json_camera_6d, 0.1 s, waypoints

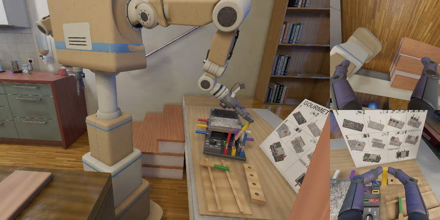R 353 36 725, 75 66 0, -29 33 -90, 7, tips 0 -12 145, 0 12 145. L -591 -127 1240, -3 93 36, -25 -35 90, 126, tips 0 90 136, 0 -90 137. Base. Camera 515, 3 -94 -35
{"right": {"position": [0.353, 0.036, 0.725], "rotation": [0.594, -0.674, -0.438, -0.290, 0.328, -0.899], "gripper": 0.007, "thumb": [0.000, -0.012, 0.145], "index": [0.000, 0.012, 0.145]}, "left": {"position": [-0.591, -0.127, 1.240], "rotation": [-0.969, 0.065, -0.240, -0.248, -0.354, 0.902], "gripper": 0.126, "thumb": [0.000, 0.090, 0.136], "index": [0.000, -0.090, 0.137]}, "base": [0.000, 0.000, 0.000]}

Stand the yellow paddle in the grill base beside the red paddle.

{"right": {"position": [0.347, 0.037, 0.735], "rotation": [0.551, -0.707, -0.444, -0.301, 0.329, -0.895], "gripper": 0.000, "thumb": [0.000, 0.008, 0.134], "index": [0.000, -0.019, 0.127]}, "left": {"position": [-0.592, -0.127, 1.240], "rotation": [-0.969, 0.066, -0.240, -0.248, -0.353, 0.902], "gripper": 0.125, "thumb": [0.000, 0.091, 0.135], "index": [0.000, -0.089, 0.136]}, "base": [0.000, 0.000, 0.000]}
